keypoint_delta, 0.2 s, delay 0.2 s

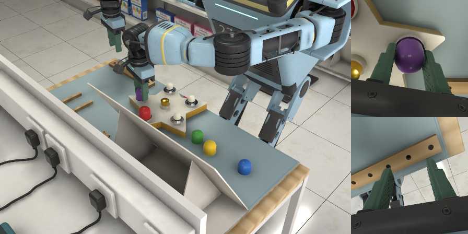R -232 690 1292, 0 100 -1, -52 1 85, 47. L -121 745 1058, -1 100 0, -53 0 85, 37. Base. Camera 809, -1 62 78, 100 1 0

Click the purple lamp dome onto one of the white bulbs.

R500499500500501500500501500 L500499500493500513508500487 B500500500
